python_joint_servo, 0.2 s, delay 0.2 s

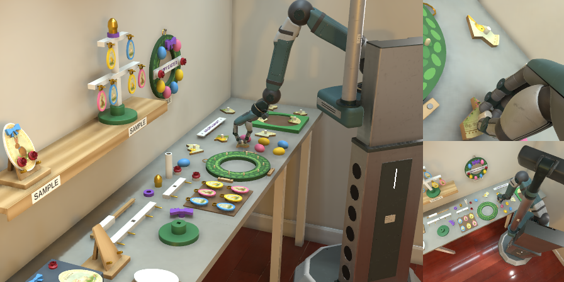R joints -56 52 118 -27 0, 332 424 33, 0 0 -100, 57 82 0, 3, tips 15 37 124, 24 57 126, 6 53 125. Torso joints 682. Base. Camera -1917 1357 1046, 87 -31 -39, -33 -94 1
arm.servo_j([-0.970, 0.911, 2.056, -0.473, 0.003])
arm.gripper.move(0.003)
arm.move_thumb(0.015, 0.037, 0.124)
arm.move_index(0.024, 0.057, 0.126)
arm.move_middle(0.006, 0.053, 0.125)
torso.move(0.682)
base.move(0.000, 0.000, 0.000)

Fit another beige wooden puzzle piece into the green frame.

arm.servo_j([-0.930, 0.786, 2.154, -0.442, 0.107])
arm.gripper.move(0.000)
arm.move_thumb(0.016, 0.040, 0.123)
arm.move_index(0.023, 0.053, 0.125)
arm.move_middle(0.007, 0.051, 0.125)
